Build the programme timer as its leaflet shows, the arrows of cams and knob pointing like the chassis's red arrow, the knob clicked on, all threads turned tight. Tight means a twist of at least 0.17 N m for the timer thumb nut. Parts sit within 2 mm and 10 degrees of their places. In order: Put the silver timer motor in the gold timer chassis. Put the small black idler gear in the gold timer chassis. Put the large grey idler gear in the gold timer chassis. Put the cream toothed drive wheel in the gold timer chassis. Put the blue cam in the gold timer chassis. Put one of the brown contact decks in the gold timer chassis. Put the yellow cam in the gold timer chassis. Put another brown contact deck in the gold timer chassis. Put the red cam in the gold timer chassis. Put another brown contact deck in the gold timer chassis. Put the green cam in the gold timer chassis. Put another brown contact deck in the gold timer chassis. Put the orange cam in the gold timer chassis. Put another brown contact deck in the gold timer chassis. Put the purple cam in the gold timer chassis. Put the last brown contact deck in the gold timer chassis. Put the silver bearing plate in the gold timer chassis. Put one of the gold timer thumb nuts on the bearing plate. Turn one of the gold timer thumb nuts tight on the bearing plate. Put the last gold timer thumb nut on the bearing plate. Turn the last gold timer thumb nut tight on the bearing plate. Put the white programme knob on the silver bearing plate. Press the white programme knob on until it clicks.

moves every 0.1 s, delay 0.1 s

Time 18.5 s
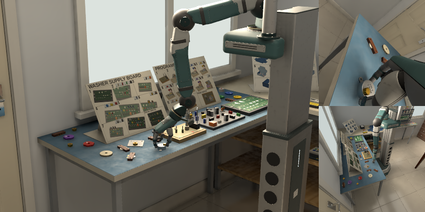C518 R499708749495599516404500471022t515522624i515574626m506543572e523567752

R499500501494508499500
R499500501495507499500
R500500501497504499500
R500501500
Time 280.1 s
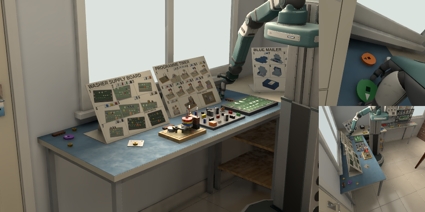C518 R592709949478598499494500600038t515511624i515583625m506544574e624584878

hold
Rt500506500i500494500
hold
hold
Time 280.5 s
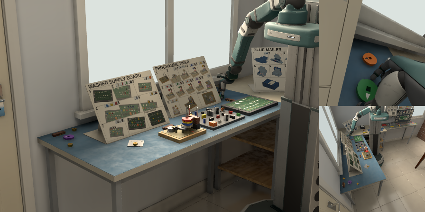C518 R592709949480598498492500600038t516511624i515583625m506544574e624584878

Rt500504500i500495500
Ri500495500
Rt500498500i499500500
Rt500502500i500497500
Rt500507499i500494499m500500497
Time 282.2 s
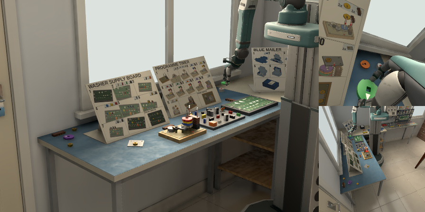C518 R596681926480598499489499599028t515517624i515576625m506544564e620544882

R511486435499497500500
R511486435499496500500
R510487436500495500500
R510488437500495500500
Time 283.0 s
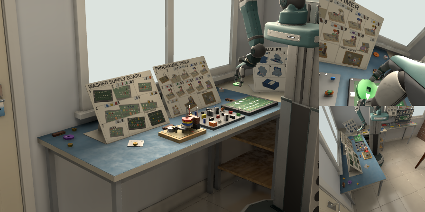C518 R606669875480598496478499597028t515517624i515576625m506544563e612536877

R500500495500499500500
hold
hold
B500500501
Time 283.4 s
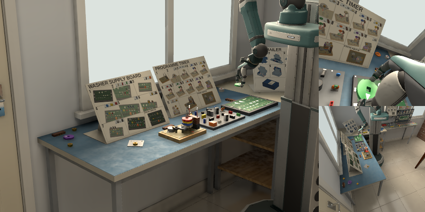C518 R606669871481598496476499597028t515517624i515576625m506544563e610537877

B500500510
B500500527
B500500546
R499500499 B500500558
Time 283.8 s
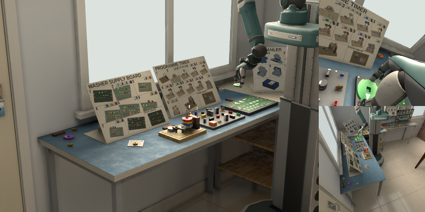C518 R603669868481598495471500596028t515517624i515576625m506544563e608537875

B500500562
B500500557
B500500546
B500500528
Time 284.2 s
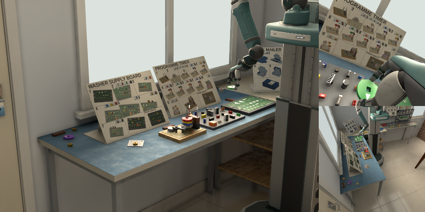C518 R594669857482598491455500589028t515517624i515576625m506544563e598537864

B502500510
R501499501 B508500500
B518500498
R499500499 B529500499
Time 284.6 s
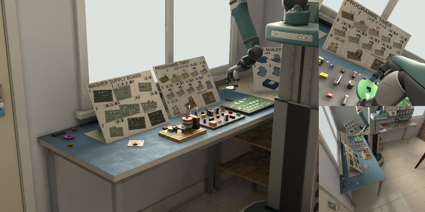C518 R592668853482598491452500588028t515517624i515576625m506544563e594536860

B540500500
B549500501
B556500501
B562500501
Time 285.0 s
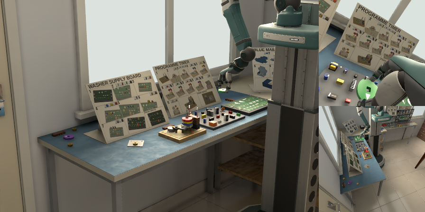C518 R578669841482598491452500588028t515517624i515576625m506544563e583536849

B566500501
B569500501
B569500501
B567500501
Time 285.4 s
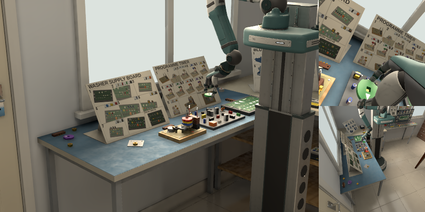C518 R558669821482598491452500588028t515517624i515576625m506544563e563536830

B564500501
B559500501
Rt502509499m500501499 B552500501
B543500501
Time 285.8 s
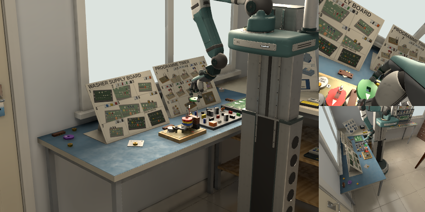C518 R538669802482598491452500588028t515517624i515576625m506544563e543536811

B534500500
B523500500
B513500500
hold
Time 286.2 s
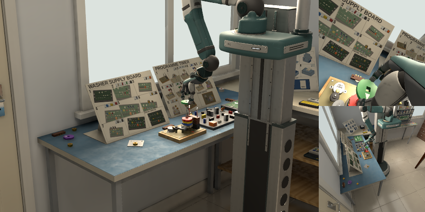C518 R529669793483598491452500587029t517516624i515576625m506545562e531536799

hold
hold
hold
hold
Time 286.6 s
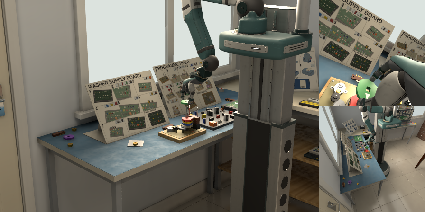C518 R529669793482598491452500587029t517516624i515576625m506545562e531536799

R502505502500500499500
R504509505500500498500
R503510505501499498500
R502508504
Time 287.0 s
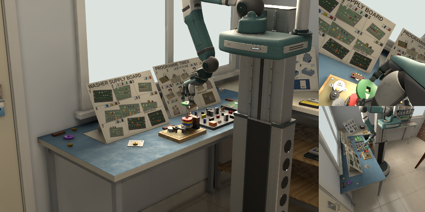C518 R530671794484598491451500587029t517516624i515576625m506545562e532538800

R502504502500500499500
hold
Rt499509499
hold
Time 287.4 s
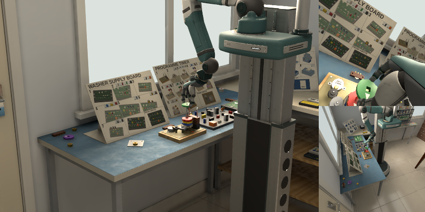C518 R530673795485599491451501587029t517516624i515576625m506545562e533540801

hold
R500502501
R500504501
R500505501
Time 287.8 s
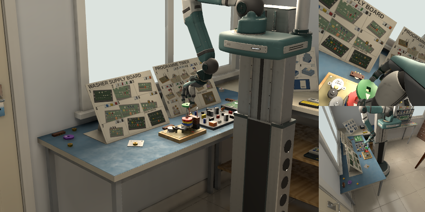C518 R530673795485599491451501587029t515516624i515576625m506545562e533540801

R500504500
R500503500
hold
hold
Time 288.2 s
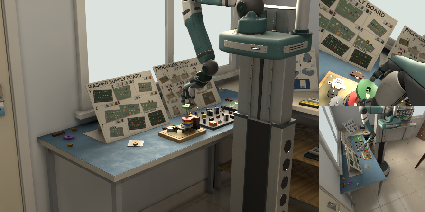C518 R530675795485599491451501587029t515516624i515576625m506545562e533542802

hold
R501502499
R501506499501500501500
R501509500
R500511500
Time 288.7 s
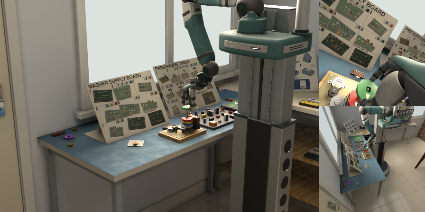C518 R530677795485598492451499587029t515516624i515576625m506545562e532543802

R500512500
R500513500
R500517500
R500520500
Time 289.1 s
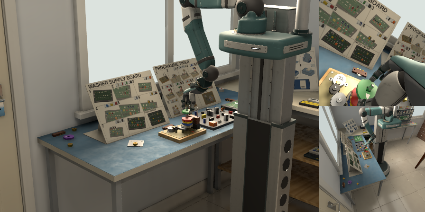C518 R530682795485598492451499587029t515516624i515576625m506545562e532549802

R500517500
R500512500
R500506500
Rt502510499
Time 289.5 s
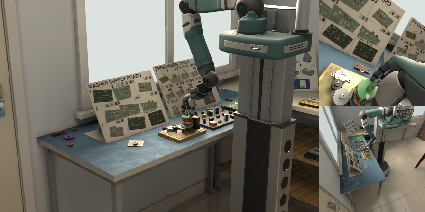C518 R530689795485598492451499587029t515516624i515576625m506545562e532556802

hold
hold
Rt500505500i500496500
Rt499500500i500499500
Rt499498500i500502500
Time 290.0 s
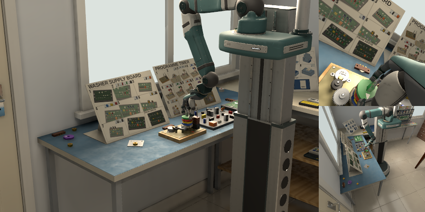C518 R530689795485598492451499587029t516516624i515576625m506545562e532556802

Rt499496500i500504500
Rt500494500i500506500m500499503
Rt500496500m500499506
Rm500500507
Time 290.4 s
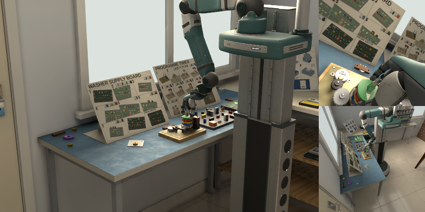C518 R530689795485598492451499587036t515511624i515581625m506544564e532557802

Rm500500506
R500495500m500500506
R500485500
R500478500m500500503
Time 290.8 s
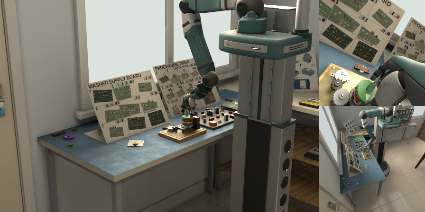C518 R530687795485598492451499587038t515510624i515583625m506544572e532556802

R500475500
R500475500
R498475499500499500500
R492476491500494499500
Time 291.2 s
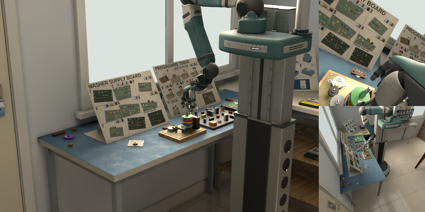C518 R530675795485599492451499587038t515510624i515583625m506544574e532543801

R483477479501487497500
R474484466502480497500
R468495455503475496500
R468502448504471496500
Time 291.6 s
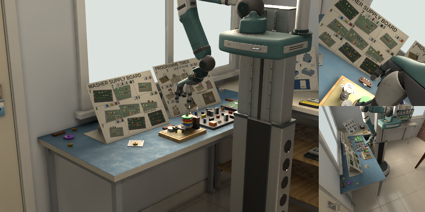C518 R523669785490599492433500574038t515510624i515583625m506544574e526535793

R471504445504470497500
R475505442505470497500
R479505439505470498500
R484505437505470499500
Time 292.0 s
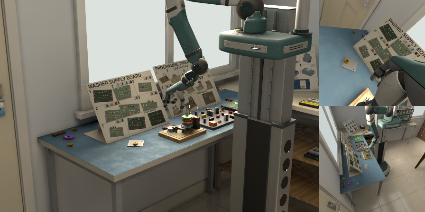C518 R511671760499600498406500534038t515510624i515583625m506544574e510536764

R490506436505470499500
R495506436505470499500
R500505436505470500500
R505505436505470501500
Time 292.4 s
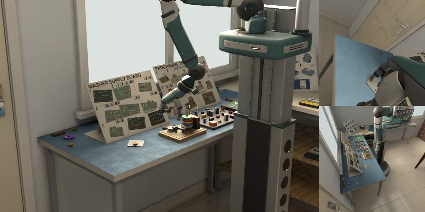C518 R508672737500600505400500496038t515510624i515583625m506544574e506537744

R510506437505470502500
R515506438505470502500
R521505439505470503500
R526505440504470503500
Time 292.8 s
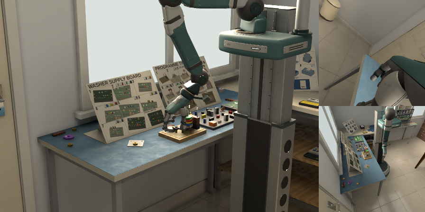C518 R512675712494599512411500454038t515510624i515583625m506544574e508539717

R530506443504470504500
R535506445504470504500
R539506448503470504500
R544506451502470505500
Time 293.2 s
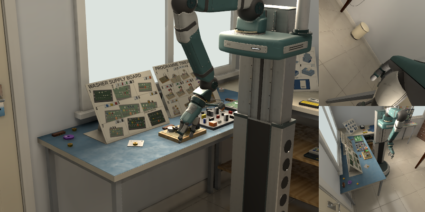C518 R524677690483598513440500420038t515510624i515583625m506544574e519542691

R548506455502470505500
R551506460501470505500
R555506464501470506500
R558506468500470506500
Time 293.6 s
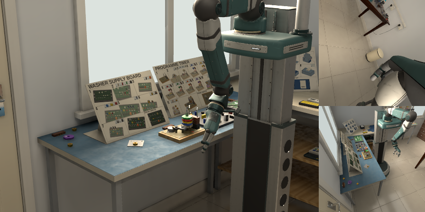C518 R543679672470595506479500402038t515510624i515583625m506544574e539546670

R561506472500470506500
R563506478499470506500
R565506483498470506500
R565506489498471505500
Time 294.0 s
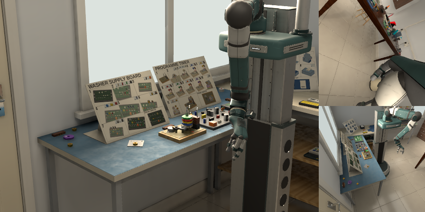C518 R568681661462592491523500403038t515510624i515583625m506544574e565550657

R563506494497472505500
R554506498497476504500
R540504500498483503500
R524503501499490501500
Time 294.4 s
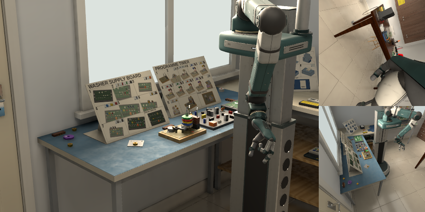C518 R591683657462589474557500418038t515510624i515583625m506544574e592555653

R511501501499495500500
hold
hold
hold
B497500500
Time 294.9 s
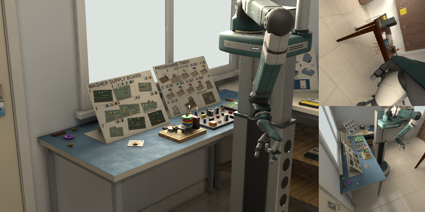C518 R595683657463588470562500422038t515510624i515583625m506544574e599556654

B490500500
B478500500
B467500500
B456500499
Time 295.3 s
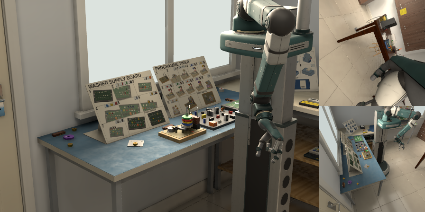C518 R600684661463588470562500422038t515510624i515583625m506544574e605556660

B448500499
B440500499
B436500499
B433500499
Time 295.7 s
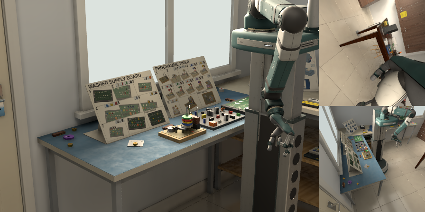C518 R614684675463588470562500422038t515510624i515583625m506544574e617556672

B433500499
B434500499
B438500499
B443500499
